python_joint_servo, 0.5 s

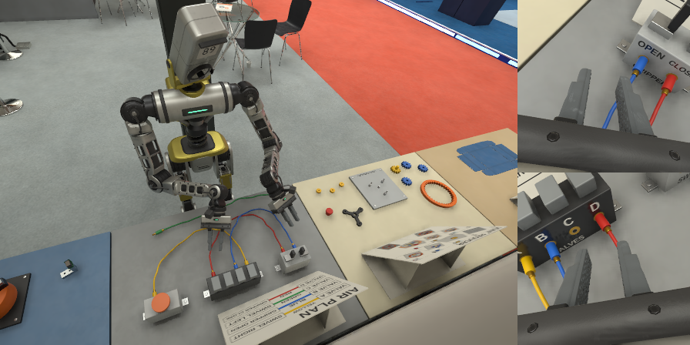R joints 24 0 -45 92 -31 -86 -116, 526 -63 97, 74 -29 -60, -37 -93 -1, 29. L joints 12 25 -24 108 -12 -73 -128, 526 274 96, 74 30 -61, 38 -93 0, 28. Torso joints 485. Base. Camera 937 -125 1001, -59 30 -75, 37 92 8
right.servo_j([0.410, -0.003, -0.789, 1.601, -0.549, -1.498, -2.025])
right.gripper.move(0.029)
left.servo_j([0.208, 0.444, -0.415, 1.879, -0.208, -1.273, -2.229])
left.gripper.move(0.028)
torso.move(0.485)
base.move(0.000, 0.000, 0.000)

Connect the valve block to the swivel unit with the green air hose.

right.servo_j([0.212, 0.075, -0.729, 1.880, -0.728, -1.778, -1.928])
right.gripper.move(0.041)
left.servo_j([0.009, 0.386, -0.360, 2.098, -0.479, -1.589, -2.030])
left.gripper.move(0.041)
